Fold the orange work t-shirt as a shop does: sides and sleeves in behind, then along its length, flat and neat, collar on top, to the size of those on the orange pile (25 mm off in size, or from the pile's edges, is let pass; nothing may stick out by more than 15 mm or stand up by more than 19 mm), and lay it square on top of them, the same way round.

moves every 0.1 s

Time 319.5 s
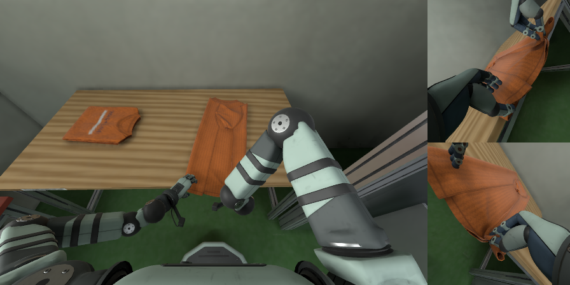C552 R517665316500600503498497600000t512530604i518539605m503541606r489539602e540564310 L473666318519593532453538420049t513492605i518430605m503430605r489430602e387610264 E500552

L499500495503500499500
L500500496502500499500
L500499496502501498500
L499499496502501498500
L499499496502500499500
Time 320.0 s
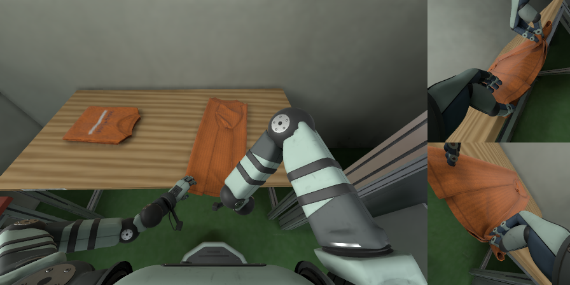C552 R517665316500600503498497600000t512530604i518539605m503541606r489539602e540564310 L473666317523590536454543422049t513492605i518430605m503430605r489430602e386610262 E500552

hold
L501499498501500500500
hold
hold
hold
L501503499
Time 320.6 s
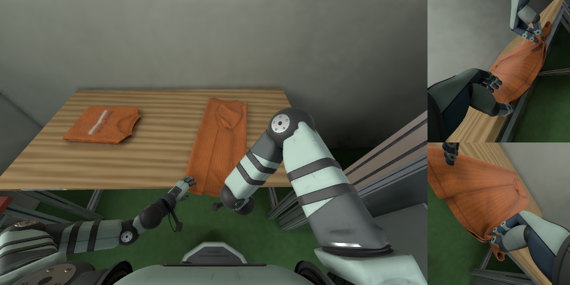C552 R517665316500600503499497600000t512530604i518539605m503541606r489539602e540564310 L472666316523590538454544423049t513492605i518430605m503430605r489430602e386611261 E500552

L501506499
L501507499
L501507499500499500500
L501506499
L501506499
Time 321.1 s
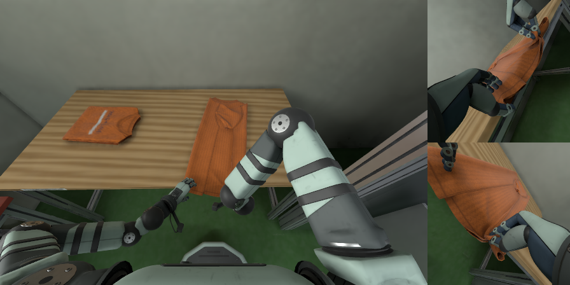C552 R517665316500600503498497600000t512530604i518539605m503541606r489539602e540564310 L473669316523590537454544423049t513492605i518430605m503430605r489430602e387613261 E500552

L501507499
L501506499500499500500
L501504499
hold
hold
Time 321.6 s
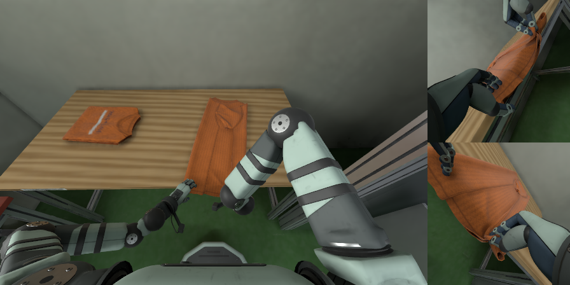C552 R517665316500600503498497600000t512530604i518539605m503541606r489539602e540564310 L473672316522590538455544422049t513492605i518430605m503430605r489430602e388614262 E500552

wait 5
L501500499
L501501500
L501502500
L501502500
hold
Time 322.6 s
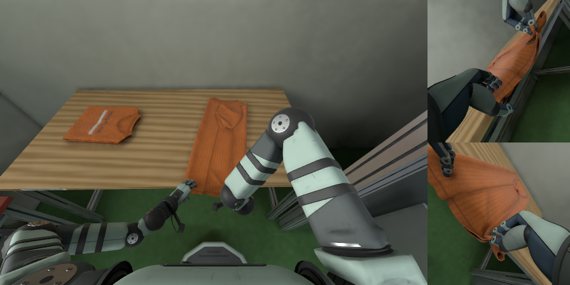C552 R517665316500600503498497600000t512530604i518539605m503541606r489539602e540564310 L473673317522590538455544422049t513492605i518430605m503430605r489430602e389614262 E500552

hold
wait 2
R501500500 L501500501
R501500502 L501500503
R502500503 L502500505
R502499504 L502500505
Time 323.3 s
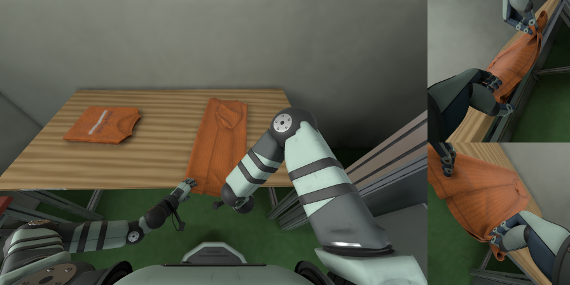C552 R517666317500600503498497600000t512530604i518539605m503541606r489539602e541564310 L473673318523590538455544422049t513492605i518430605m503431605r489430602e389614263 E500552

R502499504 L501500504m500499500
R501500503 L501500504
R501500503 L502500504
R501499503 L502500504
R502499503 L502500504
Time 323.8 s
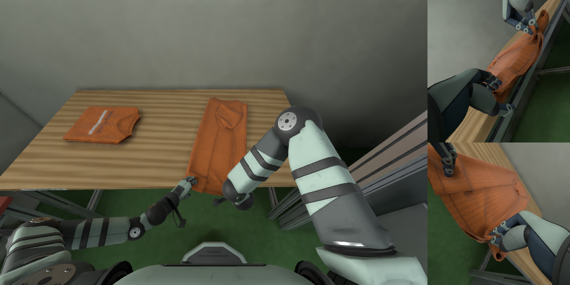C552 R517666319500600503498497600000t512530604i518539605m503541606r489539602e543563311 L473673321522590538455544422049t513492605i518430605m503430605r489430602e390614264 E500552

R502499503 L501500504
R502500503 L501500504
R501500503 L501500504
hold
R501499500
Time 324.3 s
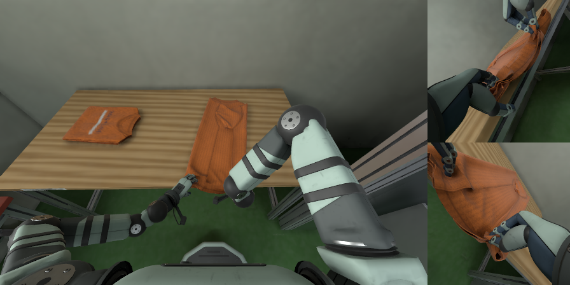C552 R518666321500600503499497600000t512530604i518539605m503541606r489539602e545562311 L473673323522590538455544422049t513492605i518430605m503430605r489430602e390614265 E500552

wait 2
L502500500t500499500i500502500m500501500r500502500
L502499500t500495500i500505500m500505500r500505500
L502498500t500492500i500509500m500508500r500508500
L502499500t500489500i500510500m500511500r500505500
L503499500t500495499i500503500m500501500r500505500
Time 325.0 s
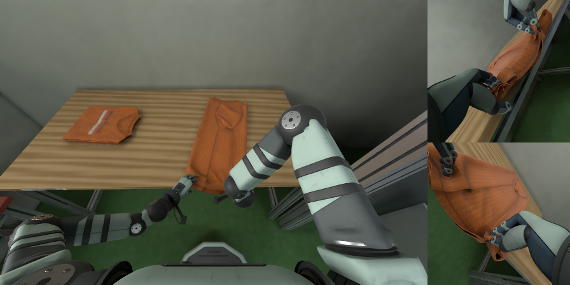C552 R518666321500600503499497600000t512530604i518539605m503541606r489539602e545562311 L474672323523590538455544422035t513484605i518437605m503436605r489437602e390614266 E500552

Lt501483496i500510498m500505499r500506500
L502500499t500499500i500503500m500503500r500502500
L502499500t500501501i500503500m500504500r500502500
L502499500t500497500i500504500m500501500r500503500
L502499500t502479493i500512496m500506498r500505500
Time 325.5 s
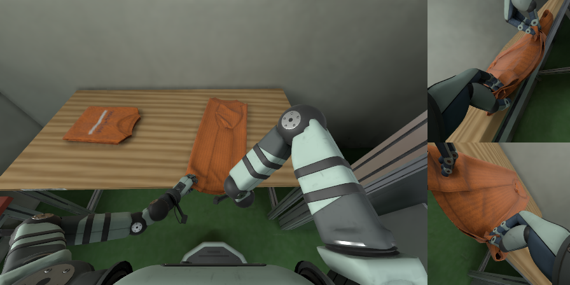C552 R518666321500600503498497600000t512530604i518539605m503541606r489539602e545562311 L474672324522590538455544422024t513478604i518442605m503440605r489442602e390614266 E500552

Lt503471488i499517495m500509498
Lt502483494i499511497m500506499r500504500
Lt499494498i500504499m500502500r500503500
Lt499499500i500503500r500503500
Lt498502501i500501500m500500501r500503500
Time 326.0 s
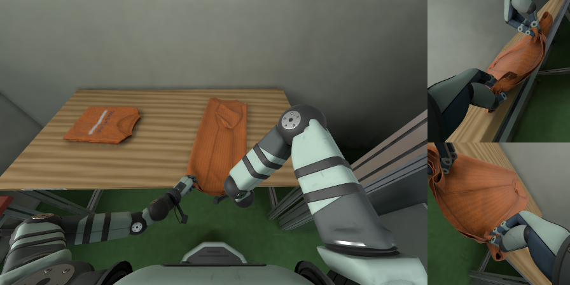C552 R518665321500600503498497600000t512530604i518539605m503541606r489539602e545562311 L475672324523590538455544422004t515464601i517449604m503446604r489447602e390614267 E500552

Lt498504502i500500501
Lt498504502r500502500
Lt499504502r500502500
Lr500502500
Lr500502500
Lt499501500
Li500499501r500502499
hold
Lt500501500
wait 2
Lm500500501
Lt500498500i500501500
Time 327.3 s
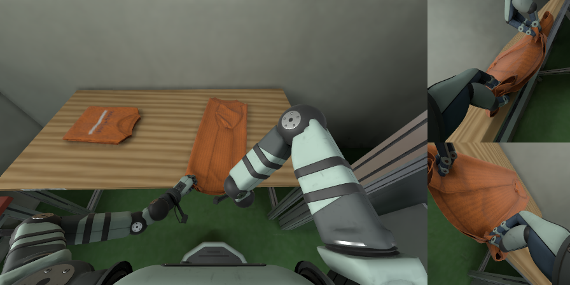C552 R518666321500600503498497600000t512530604i518539605m503541606r489539602e545562311 L475671324523590538455544422012t513472604i517449605m503446605r489451602e390614267 E500552

L501501500t501486495i500507497m500504499e501502498
L501499501t502482493i500509496m500505498
Lt501487496i500507498m500504499r500502500
L501498502t501489496
Lt501488495i500506498
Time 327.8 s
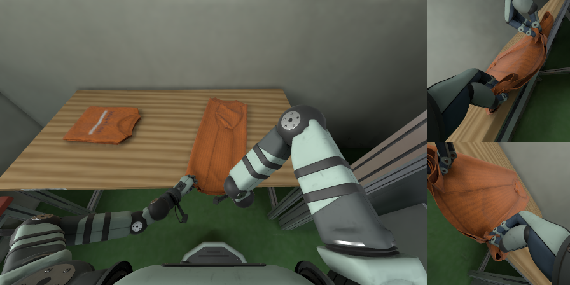C552 R518666321500600503498497600000t512530604i518539605m503541606r489539602e545563311 L475671324522590537455544422004t514467603i517452604m503449604r489452602e390614266 E500552

L500498503t501486494i500508497m500504499r500502500
Lt501484494
L501498502t501483493i499509497
Lt501482492m501504498
L501498502t501481491i499511496m501505498r500501500
Lt501479490
Lt501478490i499512495
Lt502477489i499513495m500505499r500501500
Lt502476488i499514494m500505498r500502500
Lt502475487m500506498
Lt502473486i500515493m500506497
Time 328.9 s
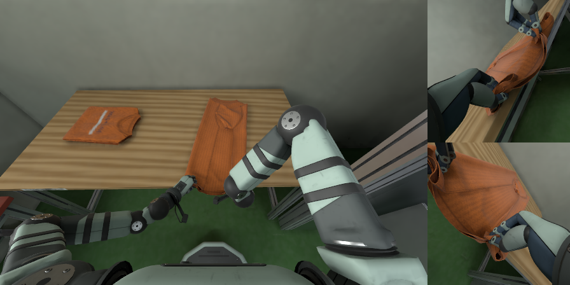C552 R518666321500600503498497600000t512530604i518539605m503541606r489539602e545563311 L475671324522590537455543422001t514466604i516453605m503453604r489455603e390614266 E500552

Li501516493
Lt503471484m500506497
Li500517492m500507497
R501499499 L500497502t503470483i500518492r501502500
R501495497 L500492501500499501500t503469482i499519491
R500491495 L501487499498498502500t502468481m501507497
R500489494 L501484496497498502500
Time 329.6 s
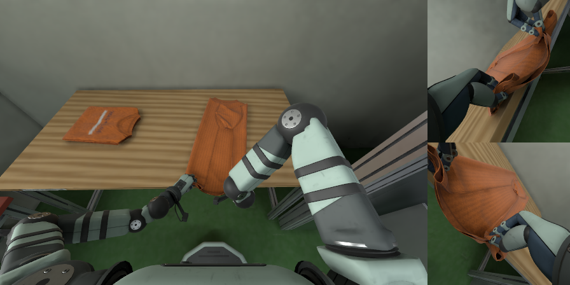C552 R518663319500600503498497600000t512530604i518539605m503541606r489539602e544561310 L475667323520591536456541420000t514465603i516452605m503454604r490457603e390612266 E500552

R500489493 L500483494497499502500t502475488i500516493m501505498
R500489493 L500484495497499501500t501483493i501512496m501503499
R500490493 L501484495497498501500r500501499
R500490494 L501485495497498502500t500482492
R500491495e501495499 L501486496497499502500
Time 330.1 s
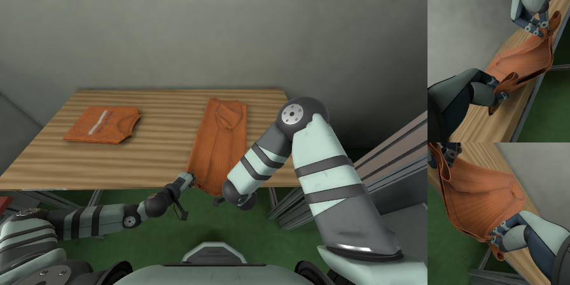C552 R517658317500600503498497600000t512530604i518539605m503541606r489539602e542556309 L474659321516594531457535417000t515466604i519453606m504453604r490457602e387608268 E500552

R500494496 L501491498r500501500
L501497498
hold
hold
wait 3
R501499499 L502498499499499501500
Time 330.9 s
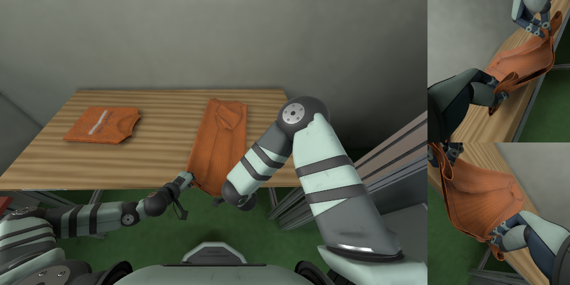C552 R517657316500600503498497600000t512530604i518539605m503541606r489539602e542556309 L474658321516594530457534416000t515466604i519453606m504453604r490458602e387606268 E500552

R501498499499500501500 L502497500497499502500
R501496499498500501500 L503496501495499502500
R501495500498500500500 L502495501494499503500e502491511
R501494500498499500500 L503494500494500503500e504490514
R501493499498499500500 L501493500494499503500
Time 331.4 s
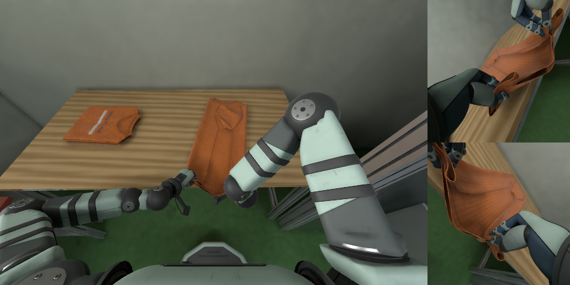C552 R517656316500600501498499600000t512530604i518539605m503541606r489539602e546553308 L475656322512597523458526413000t515466604i519453606m504453604r490458602e388602273 E500552

R502492499498500500500 L502492501493499503500t501477490i498514494m500505498
R502492500497500500500 L501491502493498504500t501474487i498516493m500506498
R501491501497500500500 L500491503493498504500t502470483i498518491m500507496
R501490501497499500500 L500490503493498504500t503467480i496520490m500509496r500501500
R502490500 L500490502493498504500t503464477i495522488m500510495e518487523
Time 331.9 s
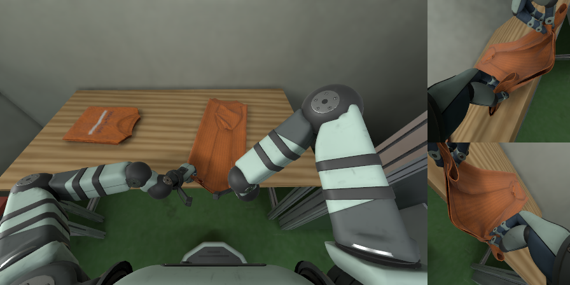C552 R518651317500600495497505600000t512530604i518539605m503541606r489539602e552548307 L475651323506599510459512410000t515465604i518453606m504454604r490458602e395594287 E500552

R501489500498500500500 L500489502493498505500t504463475i497524487e518488522
R501488500497500500500 L500488502493499504500t503465478i497522488e515483518
R502488501497500500500 L500487502495500503500t504464477i497523488e510480513
R502487500497500500500 L500487502495500503500t503470483i498520491m501508496e508477511
R501485500497500500500 L501486502495500503500t501477489i498516494m501505498e510474510
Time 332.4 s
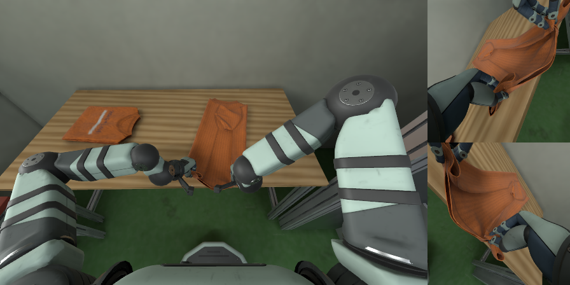C552 R518644317501600490497510599000t512530604i518539605m503541606r489539602e558542304 L475644324500600499460499408000t514465604i518453606m503454604r490458603e401584295 E500552

R501485501497500500500 L501484502496500503500t501481492i499513495m501504498e508473509
R501484502497500500500 L501483501496500502500t501481492r500502499e507473505
R501482501497499500500 L501482502495500502500e507473505
R501481501497499500500 L501481502495501502500e507473503
R501480501497500500500 L501480502496501502500r500501500e506473501
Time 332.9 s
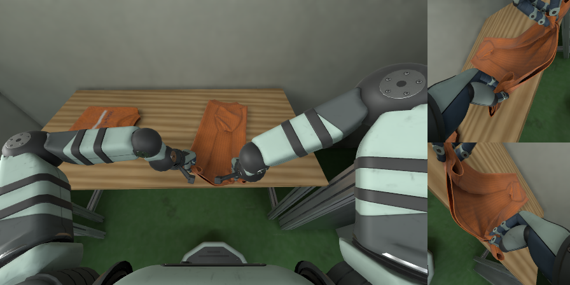C552 R518635318501599485496515599000t512530604i518539605m503541606r489539602e564536299 L475635326496599491460490409000t514466605i518453606m504454605r489459602e405569298 E500552

R502479502497500500500 L501480502496500502500e506473500
R502479502497500500500 L501479502496500503500e508473500
R501478502497500500500 L501478502496500503500e508474499
R501477502496500500500 L501477503496500502500e507473496
R501476502497500500500 L501477503495501502500e507473495
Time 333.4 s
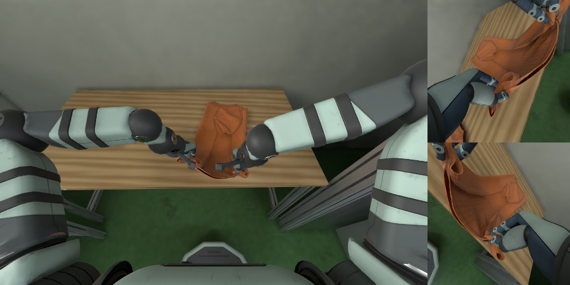C552 R519624320501598479496521598000t512530604i518539605m503541606r489539602e570529293 L475624327493598483461481410000t514466605i518453606m504454605r489459603e408554297 E500552

R502476502497500500500 L501477502496501502500e508474494
R501478502497499500500 L501478501497500502500e508476494
R501482502 L501482501497500501500e507481495
R501486501499500500500 L501486501497500501500e505486496
R500492500 L500492500
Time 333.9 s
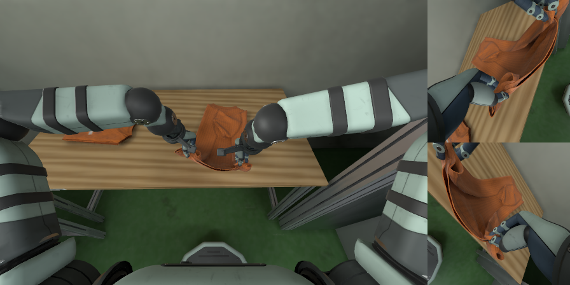C552 R519613321501597475495525597000t512530604i518540605m503541606r489539602e574525289 L476613329490597476460474412000t514466605i518453606m504454605r489459603e412542294 E500552

R500497499
hold
hold
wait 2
L499500499
hold
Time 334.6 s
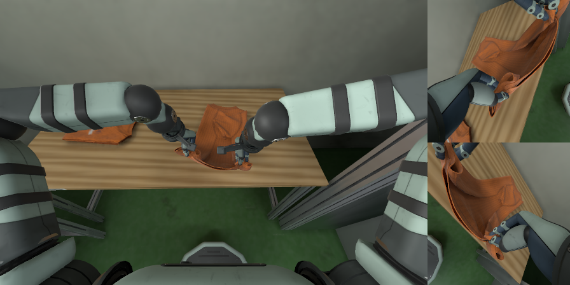C552 R519613321501597475495525597000t512530604i518540605m503541606r489539602e574525288 L475613329490597476461474412000t514466605i518453606m504454605r489459603e412542294 E500552

hold
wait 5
B502500500
B508499500
B515497500
R501501502499500500500 B522496500
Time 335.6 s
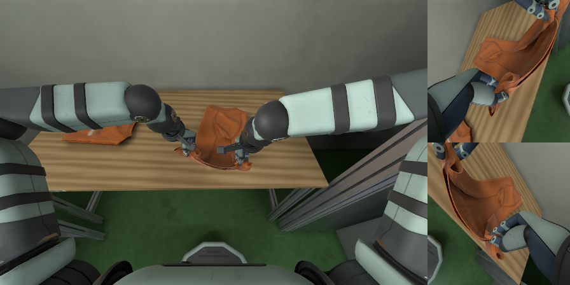C552 R520612322501597475495525597000t512530604i518540605m503541606r489539602e574525290 L475612329490597477460474412000t514466605i518453606m504454605r489459603e412542295 E500552

R501501502 B528495501
B534494501
B540493500
B545492500
B548492501
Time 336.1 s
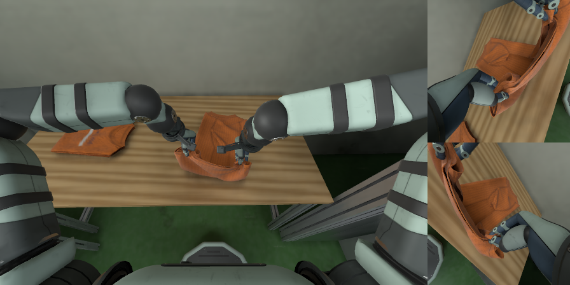C552 R519613322501597474495526596000t512530604i518540605m503541606r489539602e574525292 L475613329490597476460474412000t514466605i518453606m504454605r489459603e413542297 E500552

B551491501
B554491501
B555491501
B555490500
B554490500
